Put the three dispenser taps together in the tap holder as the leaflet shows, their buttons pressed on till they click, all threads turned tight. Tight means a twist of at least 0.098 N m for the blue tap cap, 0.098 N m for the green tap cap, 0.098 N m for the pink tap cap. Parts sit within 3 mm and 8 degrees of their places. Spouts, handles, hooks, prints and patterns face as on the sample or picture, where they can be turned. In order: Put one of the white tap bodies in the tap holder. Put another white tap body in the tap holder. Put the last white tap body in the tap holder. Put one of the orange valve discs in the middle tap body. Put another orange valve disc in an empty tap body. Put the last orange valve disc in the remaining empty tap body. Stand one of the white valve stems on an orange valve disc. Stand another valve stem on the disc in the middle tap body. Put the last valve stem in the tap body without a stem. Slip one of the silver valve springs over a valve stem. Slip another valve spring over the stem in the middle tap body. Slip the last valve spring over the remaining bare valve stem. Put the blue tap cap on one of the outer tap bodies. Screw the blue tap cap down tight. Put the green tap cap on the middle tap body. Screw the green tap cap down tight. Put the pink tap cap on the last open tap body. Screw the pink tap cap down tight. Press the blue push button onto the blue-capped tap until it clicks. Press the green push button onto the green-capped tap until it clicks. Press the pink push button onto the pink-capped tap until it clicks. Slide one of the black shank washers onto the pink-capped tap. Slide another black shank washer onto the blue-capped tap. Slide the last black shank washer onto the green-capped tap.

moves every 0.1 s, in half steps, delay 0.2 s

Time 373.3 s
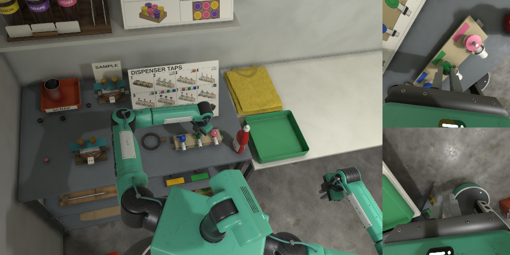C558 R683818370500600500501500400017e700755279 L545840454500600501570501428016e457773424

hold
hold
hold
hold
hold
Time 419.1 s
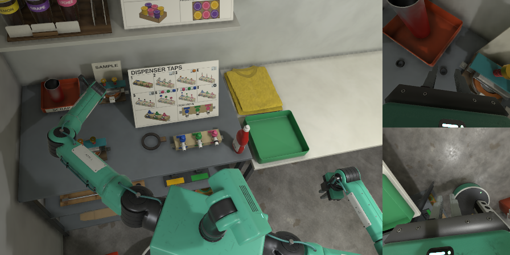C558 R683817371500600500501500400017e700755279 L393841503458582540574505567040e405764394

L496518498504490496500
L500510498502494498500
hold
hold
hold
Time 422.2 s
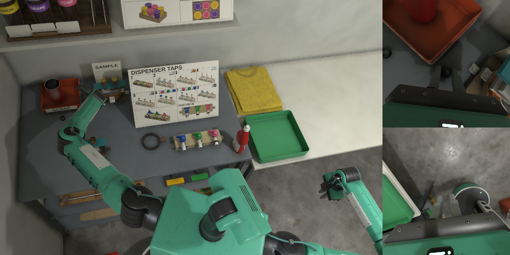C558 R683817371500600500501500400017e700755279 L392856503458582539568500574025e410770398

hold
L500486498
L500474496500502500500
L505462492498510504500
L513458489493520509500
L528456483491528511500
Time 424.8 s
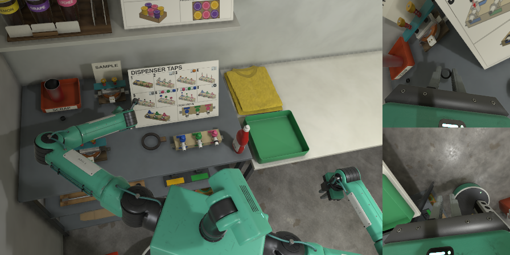C558 R683818371500600500501500400017e700755279 L444834473469575558569560459025e397758383

L554496468494532521500
L554498468494532521500e514496522
L552496467494530521500
L554496468494530521500
L554498466494532521500
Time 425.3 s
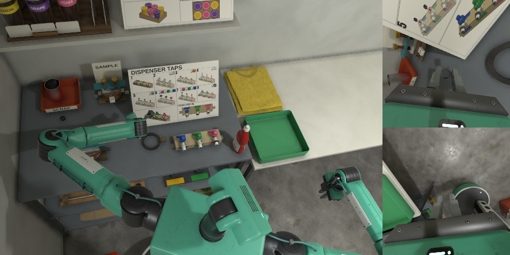C558 R683818371500600500501500400017e700755279 L459833465471573562541568439025e399758387

L552500465496532522500
L552498467495530524500
L554500468495530524500
L554500468495530524500
L552500467495530524500
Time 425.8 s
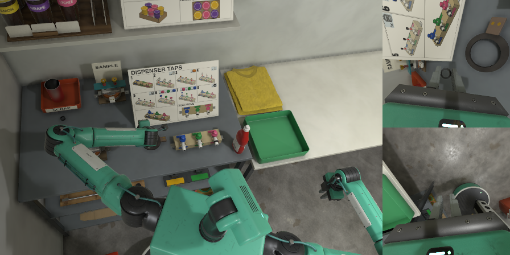C558 R683818371500600500501500400017e700755279 L473833456474570566507570429025e405760394

L552500467495530524500e536500538
L554500468495530526500
L554500468497530526500
L554502468497528526500
L552504467497528526500
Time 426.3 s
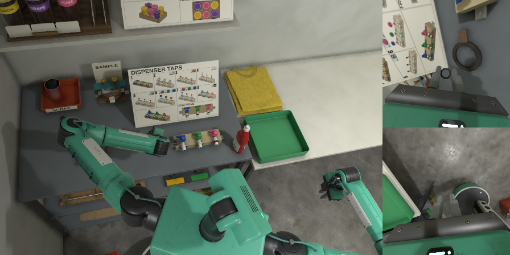C558 R683818371500600500501500400017e700755279 L487834448477567570472565429025e414761403

L552504469497528526500
L552504469497528526500
L554504470497528526500e566500543
L554506468497528528500
L554506470497528528500
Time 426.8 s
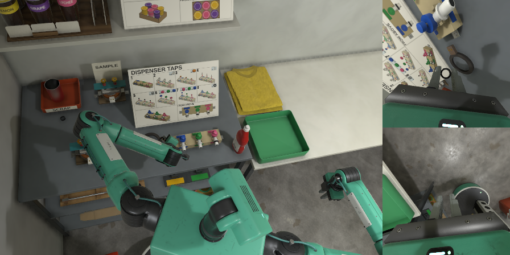C558 R683818371500600500501500400017e700755279 L502835440480564574441552439025e429763414

L552508469497526528500
L551508471499526528500
L549508473499526526500
L530504481500516516500
L509502493499506506500
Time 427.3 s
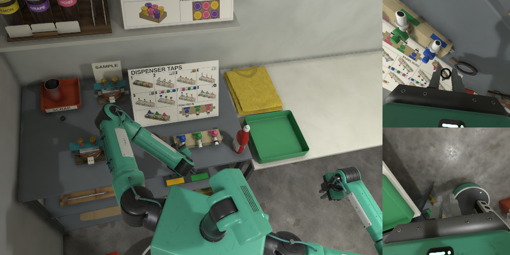C558 R683818371500600500501500400017e700755279 L516837433482561578417533456025e449764423

L498500498
hold
hold
hold
L498500500
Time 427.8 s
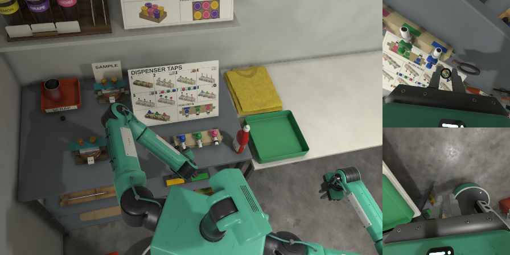C558 R683818371500600500501500400017e700755279 L518838432483560578415530458025e451765424

hold
L496500500
hold
hold
hold
L519504488501510510500
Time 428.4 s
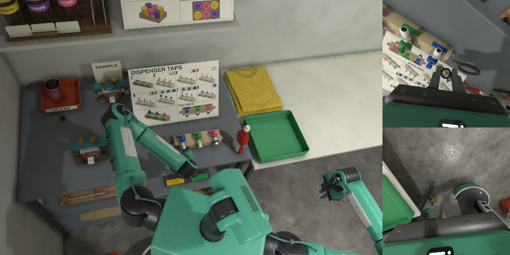C558 R683818371500600500501500400017e700755279 L518838432483560578415530458025e451765424

L541512478500520522500
L547516479499522526500
L540514484500520522500
L527514491500516516500
L516514498501510512500
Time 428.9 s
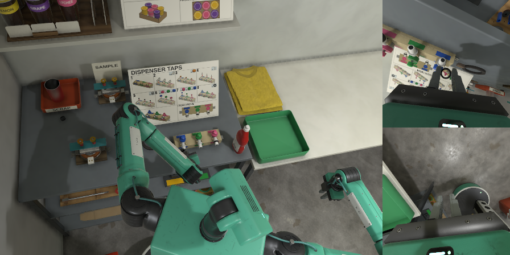C558 R684818371500600500501500400017e700755279 L527841429484558580406516470025e464766427

L506512501499506508500
L502506502499504506500
hold
hold
hold
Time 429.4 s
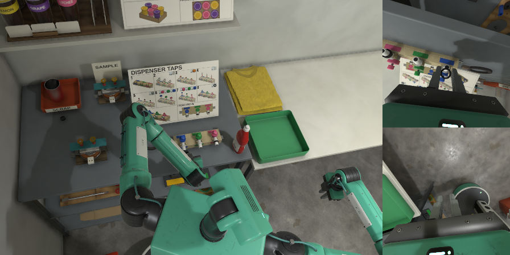C558 R683818371500600500501500400017e700755279 L529843429485557581403508476025e469767428

hold
hold
L496498500
hold
L496500498
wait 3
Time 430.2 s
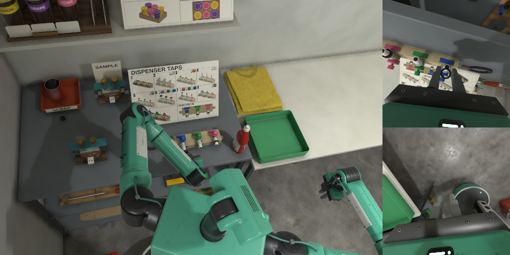C558 R683818371500600500501500400017e700755279 L529843429485557581403508476025e469767428

L498502500502502500500
L496506502504502500500
L496510502504502500500
L496510502504500500500
L496508502506500501500
L496508502506502501500
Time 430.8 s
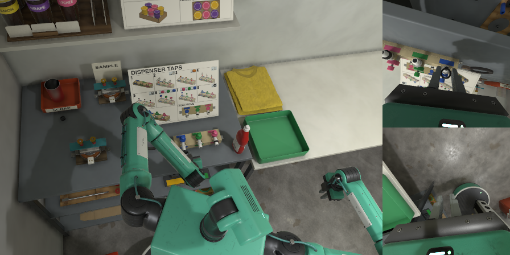C558 R683818371500600500501500400017e700755279 L529845429486555582403508477025e470768428

L496508502504502502500
L496508504504502502500
L495508506504500500500
L495506506504500500500
L495504508504500500500
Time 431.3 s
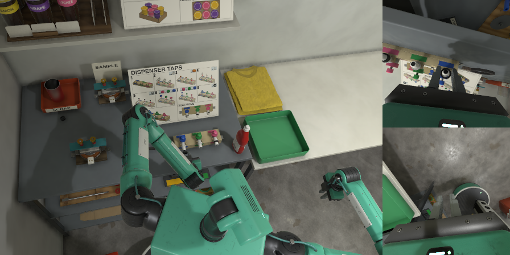C558 R683818371500600500501500400017e700755279 L528848430486551585403508479025e471770427

L495500510
L495498510
L495498510
L495498510
L495498510
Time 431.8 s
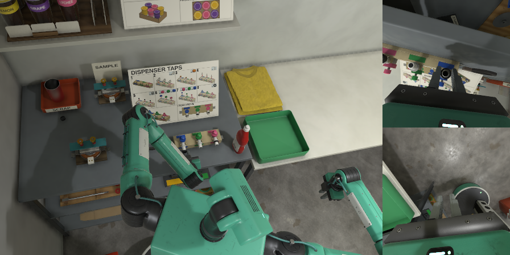C558 R683818371500600500501500400017e700755279 L528848433486549586403508479025e470769427

L495498511498500500500
L494500513494498497500
L494502515492498497500
L494504519492498497500
L493504523492496499500
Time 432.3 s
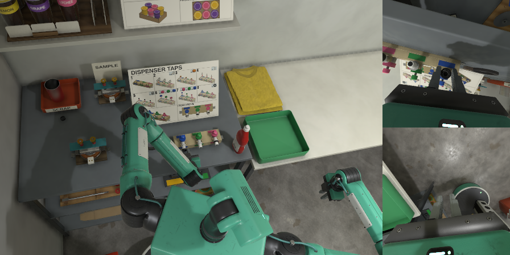C558 R683818370500600500501500400017e700755279 L528847434486551585403508479025e468767427

L493502523
L494502517494498497500
L492502515
L492502515
L492502517
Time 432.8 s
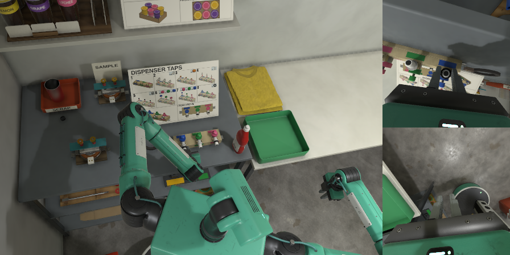C558 R683818371500600500501500400017e700755279 L527847438485556582403509476025e465765427

L492502517
L492502519
L492502521
L492502521
hold
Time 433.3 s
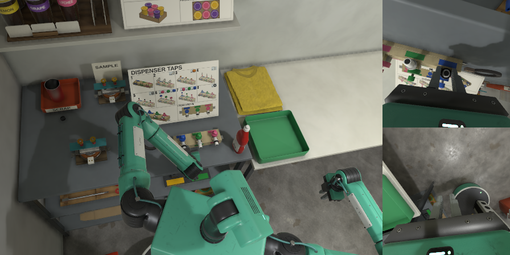C558 R683818370500600500501500400017e700755279 L527847439486557581403508477025e464764427

hold
L495502511506498501500
L495502506508500501500
L496502502
L496502502504500500510
L496502502502498500508
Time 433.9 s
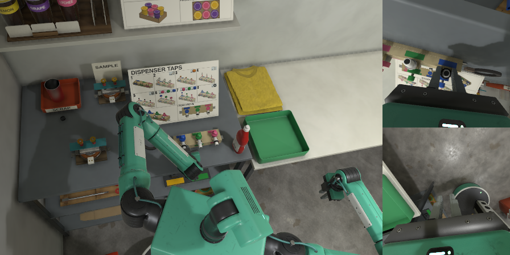C558 R683818371500600500501500400017e700755280 L527847439485555582403509477025e465765427

hold
L498498498500500500500
hold
L498498498
hold
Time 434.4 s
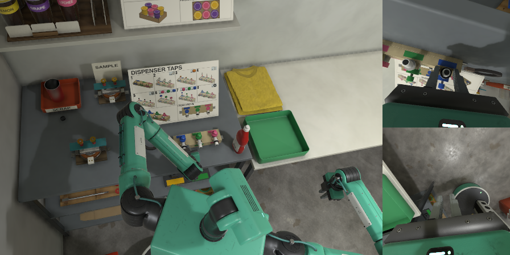C558 R683818371500600500501500400017e700755279 L526848439485554583403508476033e466765427

hold
L498486502498500502500
L495474506497500506500
L495468510495500508500
L495470510495500508500
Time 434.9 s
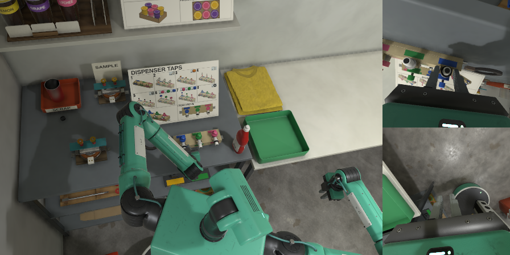C558 R683818371500600500501500400017e700755279 L526845440484555582403506476033e465763428

L495476510495500506500
L495484510497500506482
L493494509
L495500511
L495502511
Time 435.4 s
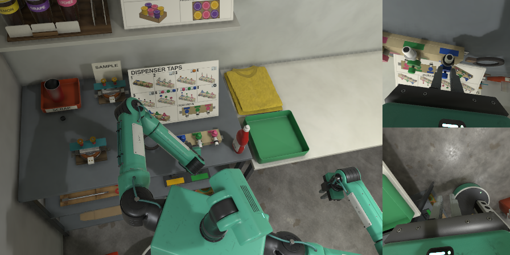C558 R683818371500600500501500400017e700755279 L526840443481557580403500476015e464758428

L495502510
L495502510
L495500510
hold
L498498498
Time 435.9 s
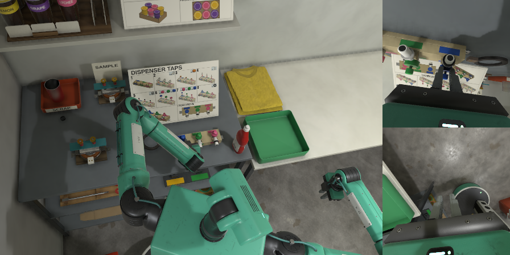C558 R683818371500600500501500400017e700755279 L525841446481556580403500476015e463758428

L499500494
L499500492
hold
hold
hold
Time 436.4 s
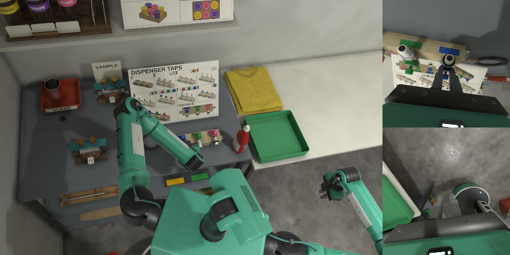C558 R683818371500600500501500400017e700755279 L525841445481557580403500476015e463758428

L498498500
L498498502
L498498504
hold
L496498502
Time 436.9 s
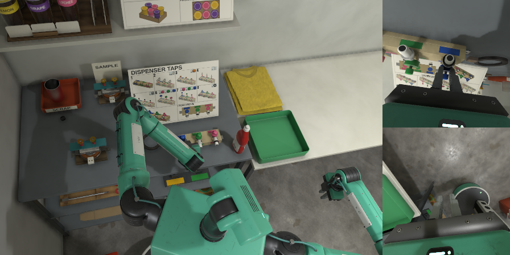C558 R683818371500600500501500400017e700755279 L525841445481557580403500476015e463758428

L496498502
hold
L498500502
hold
hold
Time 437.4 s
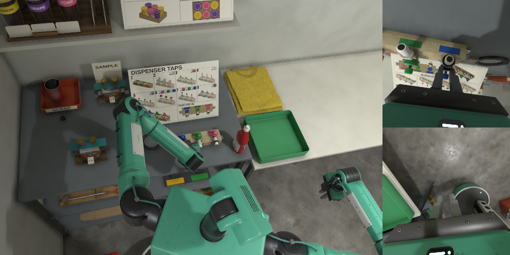C558 R683818371500600500501500400017e700755279 L525841446481557580403500476015e463757428

hold
L498500498
hold
hold
L498500498
hold
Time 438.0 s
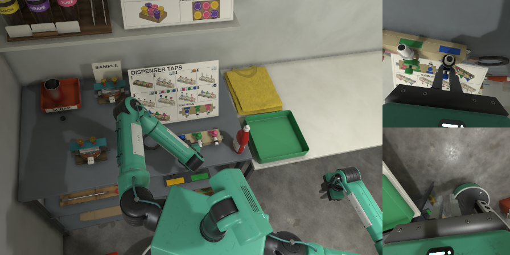C558 R683818371500600500501500400017e700755279 L525841446481557580403500476015e463758428

L496498496
hold
L498498498
L498500498
L499500494
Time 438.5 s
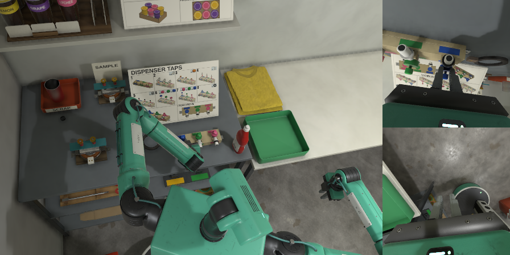C558 R683818371500600500501500400017e700755279 L525841445481557580403500476015e463758428

L499498492
L501498492
L499498494
hold
hold
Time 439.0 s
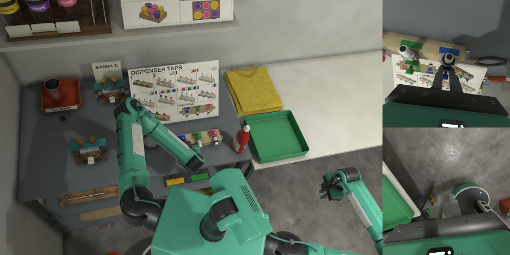C558 R683818371500600500501500400017e700755279 L525841444481557580403500476015e464758428

L498498498
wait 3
L497490490498498500500
L492480481498496498500
L468472484496492496500
L434472495493486493525
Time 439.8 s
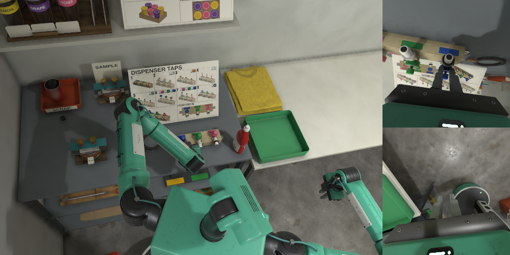C558 R683818371500600500501500400017e700755279 L525840443480557579403500476015e463757428

L405478508491480491500
L387486518489478489500
L383490521489478491500
L385492524491476491500
L387494524491476493500
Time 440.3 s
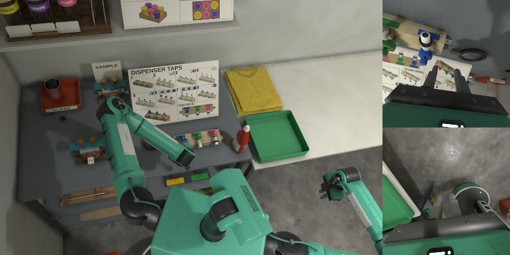C558 R683818371500600500501500400017e700755279 L504835444473565571408505461040e437751420

L385494526491476493500
L385496526493476493500e403504427
L385496526493474493500
L385496526492474495500
L387496526494474495500
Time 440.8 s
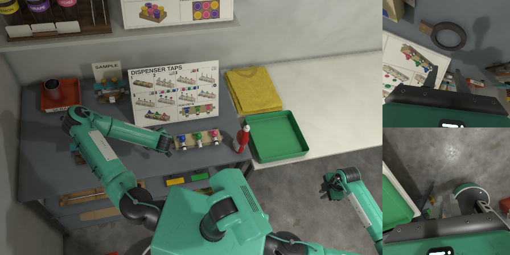C558 R683818371500600500501500400017e700755279 L474833451464572559419507442040e411750401

L387498526494474497500
L387496526494474497500
L386496528496474500500
L387498526496474500500e478496465
L387498526496474500500
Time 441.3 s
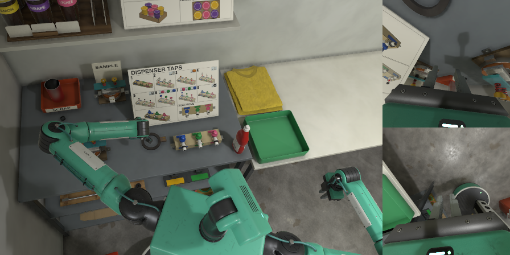C558 R683818371500600500501500400017e700755279 L444833458454577545435505424040e398750386

L386498528498474502500
L386498528498474502500
L387498526498474502500
L389498526500474504500
L388500528499474506500e511496511
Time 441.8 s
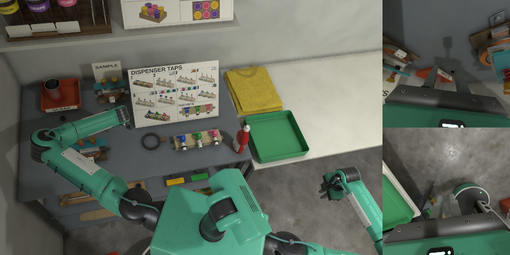C558 R683818371500600500501500400017e700755279 L414833465445578530455502411040e395751380

L388502528499474506500
L388500528499474506500
L387504526501474506500
L389506526501476508500
L403510524501478508500
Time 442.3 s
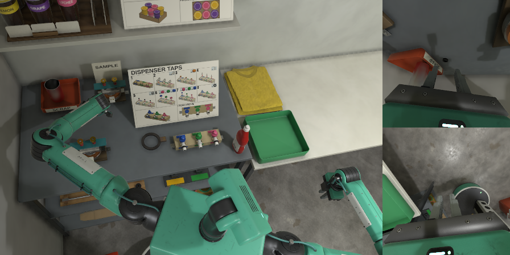C558 R683818371500600500501500400017e700755279 L384834473436575514478500403040e397751385

L421512520501482506500
L444516514501486506500
L461520508501490506500
L481520504502494504500
L494514499
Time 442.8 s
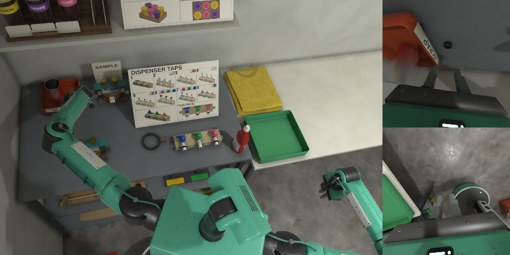C558 R683817371500600500501500400017e700755279 L363837478430572503495499400040e404755394

L500506498
hold
hold
hold
hold
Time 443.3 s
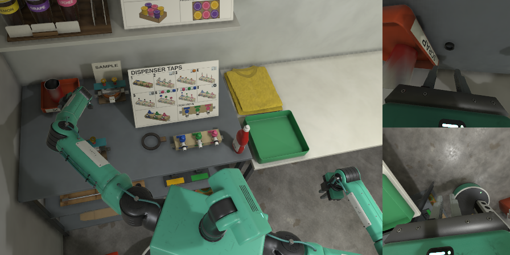C558 R683817371500600500501500400017e700755279 L361840479429571502497500400040e406757395

hold
L504496498
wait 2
L500498496
hold
L500500498
L500506498
L500516498
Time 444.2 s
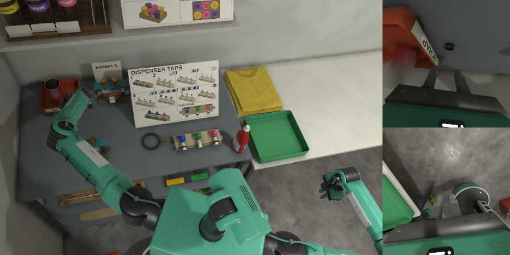C558 R683817371500600500501500400017e700755279 L362840479429571502497500400040e406757395

L500526498
L500534498
L500538498500498500500
L500536498
L502530498
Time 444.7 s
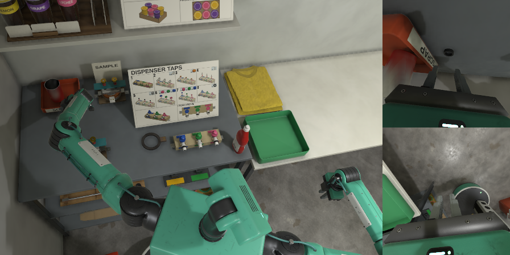C558 R683817371500600500501500400017e700755279 L362847479429571502497500400040e409761398

L500524498
L500518498
L500512498
L500506498
L500504498
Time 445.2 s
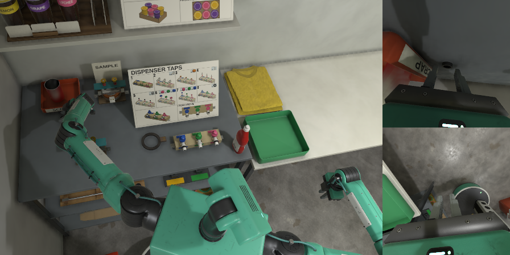C558 R683817371500600500501500400017e700755279 L362854479429571502497500400040e411765400

hold
hold
L500496498500500500475
hold
hold
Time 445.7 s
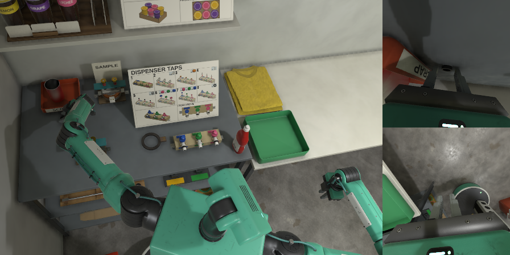C558 R683817371500600500501500400017e700755279 L362855479429571502497500400040e412765400

hold
hold
L500498496
hold
hold
L500498498
